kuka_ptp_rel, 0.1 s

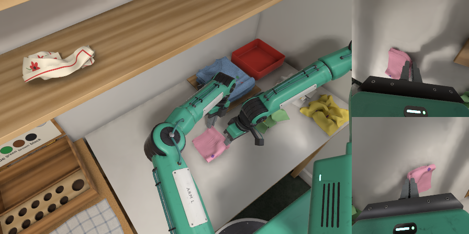R joints 120 42 -125 128 93 -46 78, 470 -114 58, 15 32 -94, -7 95 31, 2. L joints 103 -10 -110 65 111 -95 -104, 577 -107 57, -11 30 -95, 8 -95 -31, 8. Torso joints 474. Base. Camera 134 279 938, 52 -26 -81, -53 -84 -7

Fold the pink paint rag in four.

R: PTP_REL {A1 -0.25, A2 0.46, A3 -0.14, A4 0.01, A5 -0.04, A6 0.19, A7 -0.44}
R: GRIP(0.0)
L: PTP_REL {A1 -0.23, A2 -0.48, A3 -0.08, A4 -0.66, A5 -0.01, A6 -0.28, A7 -0.15}
L: GRIP(8.0)
